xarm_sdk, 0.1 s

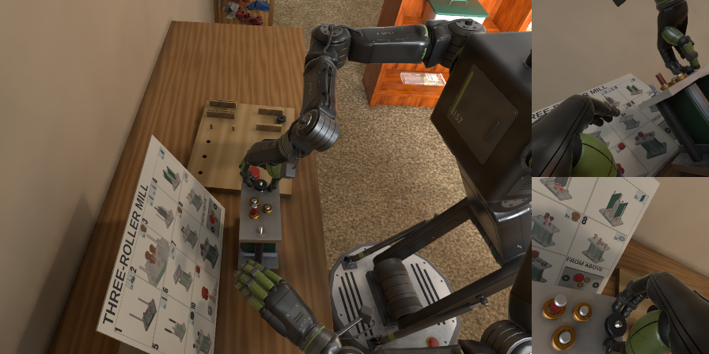R 551 -21 159, 0 0 -100, 84 -55 0, 33, tips 16 23 124, 23 71 125, 6 71 125, -10 41 66, -21 39 59. L 581 208 106, 44 -67 -60, -42 43 -80, 96, tips 15 12 123, 21 -106 124, 4 -106 125, -13 -107 122, -28 -104 102. Base. Camera 668 555 839, -14 -65 -74, -99 16 5
right.set_servo_cartesian([551.3, -21.5, 158.6, 179.9, 0.2, 56.8])
right.set_gripper_position(293)
right.move_thumb(15.6, 22.6, 124.4)
right.move_index(23.5, 70.8, 125.0)
right.move_middle(6.2, 70.5, 125.3)
right.move_ring(-10.3, 40.6, 66.3)
right.move_little(-21.1, 39.4, 59.5)
left.set_servo_cartesian([581.3, 207.6, 106.1, -126.7, -5.2, -143.0])
left.set_gripper_position(850)
left.move_thumb(15.0, 12.0, 123.1)
left.move_index(21.1, -105.7, 124.2)
left.move_middle(4.0, -106.2, 125.3)
left.move_ring(-12.5, -106.9, 121.5)
left.move_little(-28.1, -104.4, 102.2)
base.move(0.0, 0.0, 0.0)

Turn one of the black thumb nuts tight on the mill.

right.set_servo_cartesian([551.1, -22.4, 158.4, 179.9, 0.2, 64.3])
right.set_gripper_position(241)
right.move_thumb(15.5, 30.6, 123.4)
right.move_index(23.5, 67.8, 125.0)
right.move_middle(6.2, 66.5, 124.3)
right.move_ring(-10.3, 40.6, 65.3)
right.move_little(-21.4, 39.4, 58.8)
left.set_servo_cartesian([581.2, 206.7, 106.6, -126.8, -5.2, -143.1])
left.move_thumb(15.0, 11.9, 123.1)
left.move_index(21.1, -105.6, 124.2)
base.move(0.1, 0.1, 0.0)
